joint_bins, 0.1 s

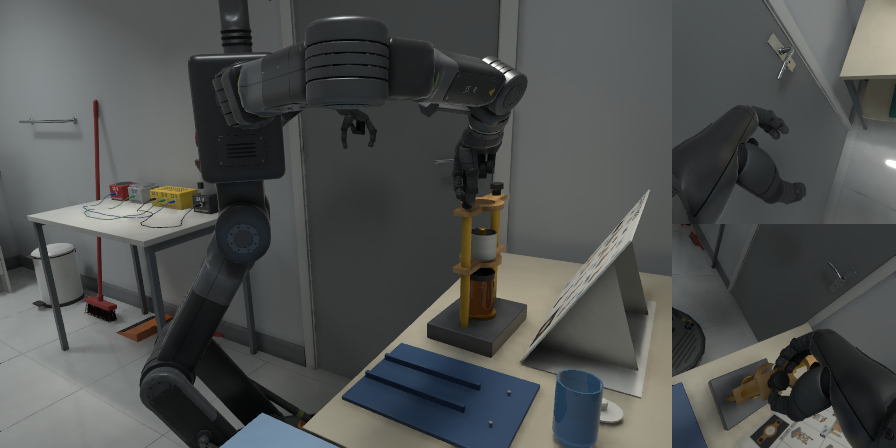R joints 104 70 -108 106 123 -60 -55, 400 -264 310, 0 0 -100, 18 98 0, 34, tips 14 22 124, 24 72 126, 6 72 126, -10 40 66, -22 39 60. L joints -20 64 45 132 66 -89 26, 324 426 345, 0 0 -100, -100 -10 0, 70, tips 15 -4 124, 24 -89 126, 6 -90 126, -10 -40 66, -22 -39 59. Torso joints 378. Base. Camera 41 -1089 503, 12 96 -27, 99 -14 -5

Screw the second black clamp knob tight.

128 128 128 128 128 128 128 74 129 131 128 127 123 128 128 124 128 128 128 128 128 128 128 128 128 128 128 128 128 128 187 128 128 128 128 128 128 128 128 128 128 128 128 128 128 128 128 128 128 128
